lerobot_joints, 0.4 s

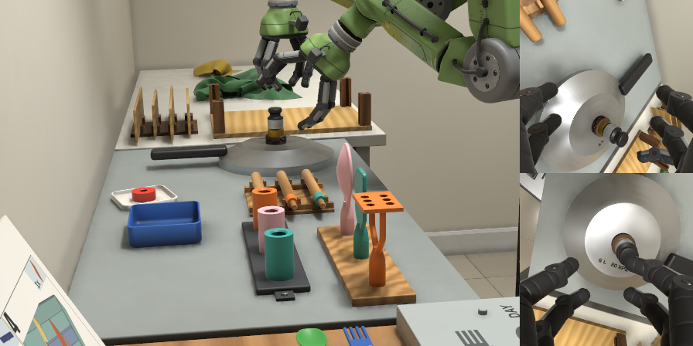R joints -23 -31 80 68 108 162 89, 401 -57 961, 0 0 -100, 74 67 0, 45, tips 18 -35 147, 18 26 147, -18 26 147, -18 -26 147. L joints -42 -44 25 134 126 94 -1, 364 82 948, 68 -5 -73, 71 -19 68, 98, tips 18 57 146, 18 -56 147, -18 -56 147, -18 57 147. Torso joints 745. Base. Camera -9 1637 1236, 26 -93 -26, -97 -26 -4
{"right_j1.pos": -23.5, "right_j2.pos": -31.3, "right_j3.pos": 80.3, "right_j4.pos": 68.3, "right_j5.pos": 107.8, "right_j6.pos": 161.9, "right_j7.pos": 89.2, "right_grip.pos": 35, "right_thumb_x.pos": 18.4, "right_thumb_y.pos": -34.6, "right_thumb_z.pos": 146.9, "right_index_x.pos": 18.4, "right_index_y.pos": 26.1, "right_index_z.pos": 146.9, "right_middle_x.pos": -18.4, "right_middle_y.pos": 26.1, "right_middle_z.pos": 146.9, "right_ring_x.pos": -18.4, "right_ring_y.pos": -26.1, "right_ring_z.pos": 146.9, "left_j1.pos": -42.2, "left_j2.pos": -44.3, "left_j3.pos": 24.7, "left_j4.pos": 133.6, "left_j5.pos": 126.4, "left_j6.pos": 94.2, "left_j7.pos": -1.5, "left_grip.pos": 77, "left_thumb_x.pos": 18.4, "left_thumb_y.pos": 57.1, "left_thumb_z.pos": 146.3, "left_index_x.pos": 18.4, "left_index_y.pos": -56.5, "left_index_z.pos": 147.1, "left_middle_x.pos": -18.4, "left_middle_y.pos": -56.5, "left_middle_z.pos": 147.1, "left_ring_x.pos": -18.4, "left_ring_y.pos": 56.7, "left_ring_z.pos": 146.9, "t1.pos": 744.6, "forward.pos": 0.0, "left.pos": 0.0, "turn_left.pos": 0.0}

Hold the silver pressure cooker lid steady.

{"right_j1.pos": -25.6, "right_j2.pos": -26.6, "right_j3.pos": 76.9, "right_j4.pos": 65.6, "right_j5.pos": 112.2, "right_j6.pos": 156.7, "right_j7.pos": 111.2, "right_grip.pos": 26, "right_thumb_x.pos": 18.4, "right_thumb_y.pos": -26.7, "right_thumb_z.pos": 146.2, "right_index_x.pos": 18.4, "right_index_y.pos": 23.6, "right_index_z.pos": 146.2, "right_middle_x.pos": -18.4, "right_middle_y.pos": 23.6, "right_middle_z.pos": 146.2, "right_ring_x.pos": -18.4, "right_ring_y.pos": -23.6, "right_ring_z.pos": 146.2, "left_j1.pos": -55.1, "left_j2.pos": -41.7, "left_j3.pos": 19.2, "left_j4.pos": 131.1, "left_j5.pos": 116.4, "left_j6.pos": 90.6, "left_j7.pos": 43.6, "left_grip.pos": 78, "left_thumb_x.pos": 18.4, "left_thumb_y.pos": 57.3, "left_thumb_z.pos": 146.0, "left_index_x.pos": 18.4, "left_index_y.pos": -56.9, "left_index_z.pos": 147.0, "left_middle_x.pos": -18.4, "left_middle_y.pos": -56.9, "left_middle_z.pos": 147.0, "left_ring_x.pos": -18.4, "left_ring_y.pos": 57.4, "left_ring_z.pos": 147.0, "t1.pos": 747.6, "forward.pos": 0.0, "left.pos": 0.1, "turn_left.pos": 0.0}
